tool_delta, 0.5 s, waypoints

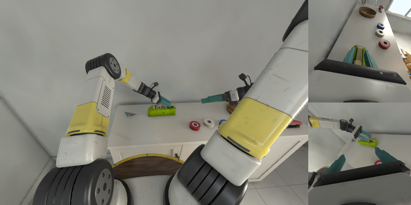R 296 365 554, -75 50 43, 62 33 71, 110. L 119 534 747, 83 56 7, 8 0 -100, 36. Camera 626, 1 57 82, 100 -1 0

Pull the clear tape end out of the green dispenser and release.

R500500500500500500500 L499501505500500500464
